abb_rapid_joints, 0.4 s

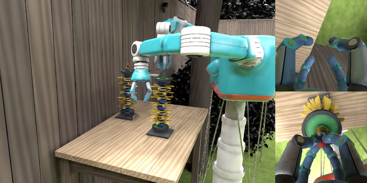R joints 112 27 -85 88 -66 82 61, 404 14 380, -1 -1 -100, -94 -35 1, 9, tips 0 -9 122, 11 0 122, 0 13 122, -11 0 123. L joints 81 67 -79 100 -91 94 -166, 467 353 287, -5 24 -97, -82 55 18, 41, tips 0 27 123, 27 0 123, 0 -27 123, -27 0 123. Torso joints 464. Base. Camera 316 1302 543, 17 -96 -22, -98 -17 1
T_ROB_R: MoveAbsJ [112.1,27.2,-85.2,88.4,-66.3,82.2,60.8], vmax, fine, tool0;
T_ROB_R: g_MoveTo 8.8;
T_ROB_R: Set_thumb [0.0,-9.4,121.9];
T_ROB_R: Set_index [10.9,0.0,122.4];
T_ROB_R: Set_middle [0.0,12.7,121.5];
T_ROB_R: Set_ring [-10.6,0.0,122.6];
T_ROB_L: MoveAbsJ [81.5,67.2,-78.7,99.6,-91.5,94.2,-165.8], vmax, fine, tool0;
T_ROB_L: g_MoveTo 41.2;
T_ROB_L: Set_thumb [0.0,27.2,122.8];
T_ROB_L: Set_index [27.3,0.0,123.0];
T_ROB_L: Set_middle [0.0,-27.4,122.9];
T_ROB_L: Set_ring [-27.4,0.0,122.7];
Set_torso [463.8];
Set_base [0.0,0.0,0.0];

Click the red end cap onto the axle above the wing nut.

T_ROB_R: MoveAbsJ [110.4,26.4,-86.5,88.7,-68.0,80.3,61.2], vmax, fine, tool0;
T_ROB_R: g_MoveTo 0.0;
T_ROB_R: Set_thumb [1.0,15.9,101.8];
T_ROB_R: Set_index [-29.8,3.0,75.6];
T_ROB_R: Set_middle [2.0,-27.2,78.1];
T_ROB_R: Set_ring [27.9,3.0,86.1];
T_ROB_L: MoveAbsJ [81.4,67.0,-78.8,99.2,-91.5,94.2,-166.1], vmax, fine, tool0;
T_ROB_L: g_MoveTo 41.6;
T_ROB_L: Set_thumb [0.0,27.6,123.3];
T_ROB_L: Set_index [27.2,0.0,123.1];
T_ROB_L: Set_middle [0.0,-27.7,123.0];
T_ROB_L: Set_ring [-28.1,0.0,122.6];
Set_base [0.2,0.0,0.0];
